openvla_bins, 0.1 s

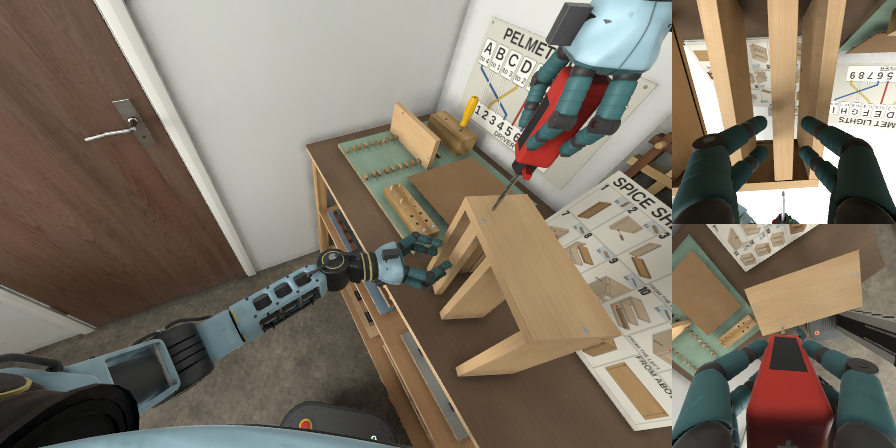R 263 -115 336, 0 62 78, -24 76 -60, 33, tips 20 -23 130, 19 27 130, -19 24 130, -19 -25 131. L 214 73 572, 99 -10 6, -11 -79 60, 34, tips 18 25 131, 19 -25 131, -19 -25 131, -19 25 131. Base. Head 8 52. Camera 656, 0 -61 -79

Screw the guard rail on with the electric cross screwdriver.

141 135 122 141 133 138 43 128 128 128 128 128 128 128 128 128 128 128 128 128 128 128 128 128 128 80 128 128 128 128 128 128 128 128 128 128 128 128 128 128 128 128 128
